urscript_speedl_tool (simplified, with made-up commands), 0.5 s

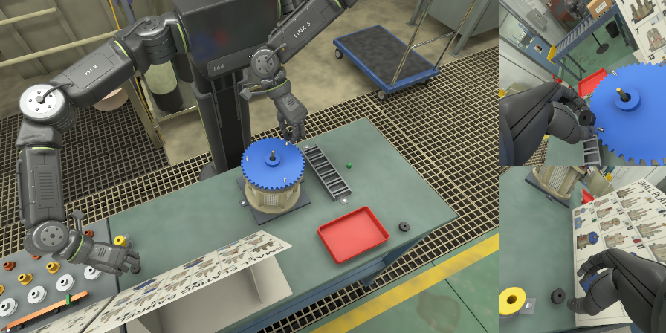R -363 743 224, 0 100 0, 99 0 -11, 36, tips 13 15 104, 20 64 105, 5 63 105, -8 34 56, -18 33 50. L 72 608 518, 1 100 0, -68 1 73, 19, tips 12 -24 104, 20 -57 105, 5 -55 105, -8 -36 47, -18 -35 43. Base. Camera 824, -5 82 57, 100 6 0

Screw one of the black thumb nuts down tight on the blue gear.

right: speedl(in_tool([0.000, 0.000, 0.000, 0.00, 0.00, 0.00]), a=5)
right: rq_move(141)
right: set_thumb([0.000, 0.000, 0.000])
right: set_index([0.000, 0.000, 0.000])
right: set_middle([0.000, 0.000, 0.000])
right: set_ring([0.000, 0.000, 0.000])
right: set_little([0.000, 0.000, 0.000])
left: speedl(in_tool([-0.002, 0.007, 0.003, 0.00, 0.00, 0.00]), a=5)
left: rq_move(241)
left: set_thumb([0.000, 0.000, 0.000])
left: set_index([0.000, 0.000, 0.000])
left: set_middle([0.000, 0.000, 0.000])
left: set_ring([0.000, 0.000, 0.000])
left: set_little([0.000, 0.000, 0.000])
set_base([0.000, 0.000, 0.000])
